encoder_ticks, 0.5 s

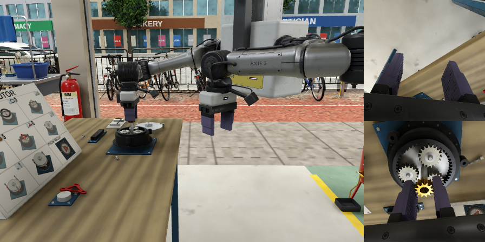R joints 71 40 -75 107 77 -97 99, 499 -174 124, 0 0 -100, 57 82 0, 26. L joints 94 57 -97 128 90 -86 -14, 406 235 169, 0 0 -100, 100 9 0, 60. Torso joints 335. Base. Camera 880 806 399, -51 -82 -27, -85 53 -1
2861,2507,1199,3271,2929,947,3176,26,3116,2694,947,3502,3067,1069,1889,60,335,0,0,2048

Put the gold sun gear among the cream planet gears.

2847,2506,1193,3267,2915,959,3172,0,3116,2694,947,3502,3067,1069,1889,60,335,0,0,2048
